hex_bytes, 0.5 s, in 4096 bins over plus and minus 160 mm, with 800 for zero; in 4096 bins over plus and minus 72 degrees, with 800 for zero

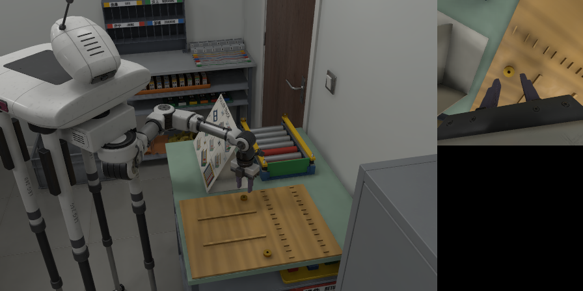R 88 1091 1378, 0 100 0, 79 0 -61, 42. Base. Camera 1169, -1 54 84, 100 2 0

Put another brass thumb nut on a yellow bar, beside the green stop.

80E7ED90C8017FB7AC9E7800800800
